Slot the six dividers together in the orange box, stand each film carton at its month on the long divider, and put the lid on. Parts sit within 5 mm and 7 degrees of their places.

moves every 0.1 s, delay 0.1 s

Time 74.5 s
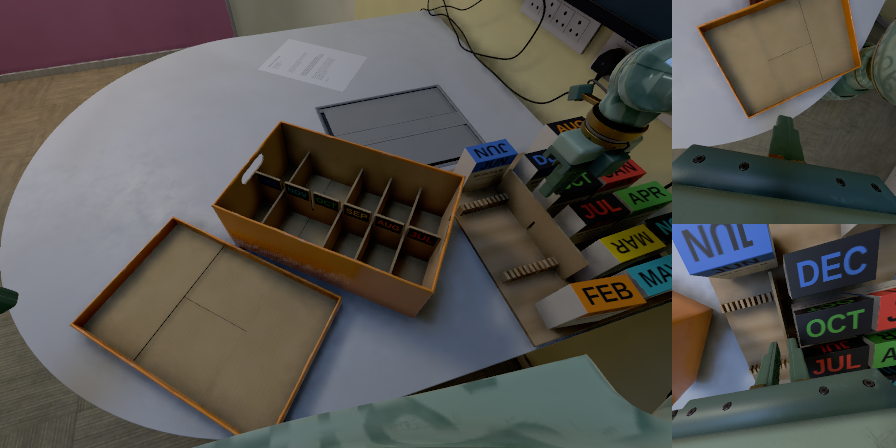C557 R591606337500600499596500528013e625538275 L402581277525597497545486412000e357533214 E489557

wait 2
R500504500
R500510500
R500515499
R500518499
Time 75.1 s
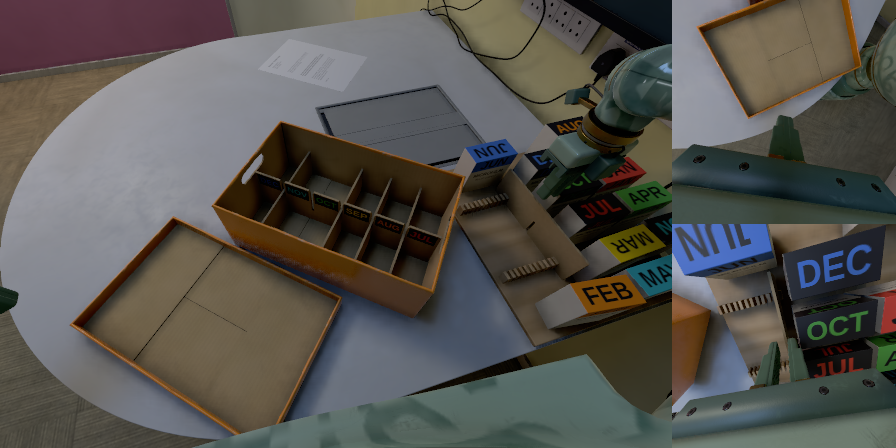C557 R591610337500600499596500528013e625539275 L402581277525597497545486412000e357533214 E489557

R500519500
R500518500
R500516500
R500512499
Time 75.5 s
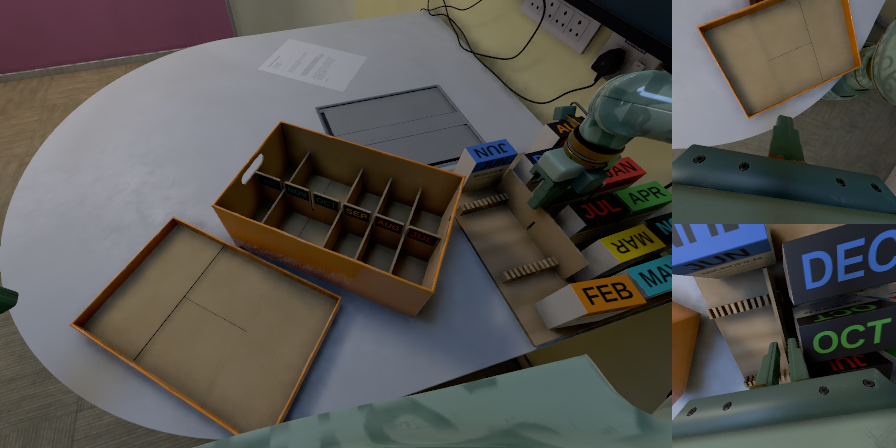C557 R591617337500600499596500528013e624541276 L402581277525597497545486412000e357533214 E489557

R500506499
hold
R500500500
R500500500501500501487
hold
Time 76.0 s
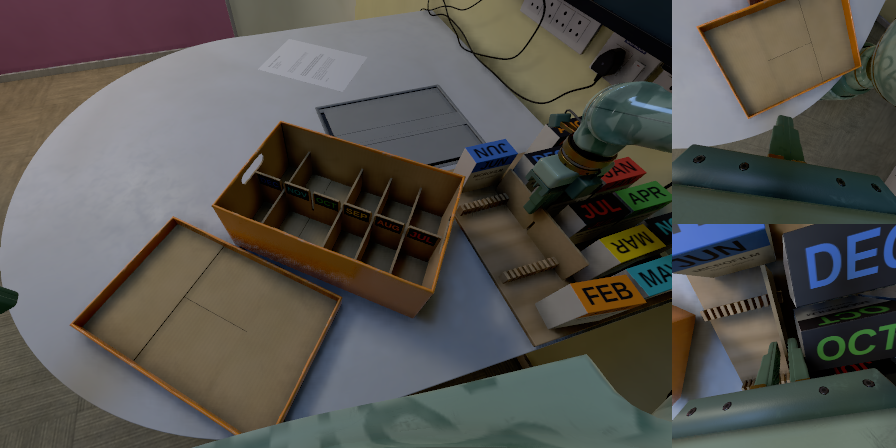C557 R591619337500600499596500528013e624542276 L402581277525597497545486412000e357533214 E489557

R500499499500500500500
hold
hold
hold
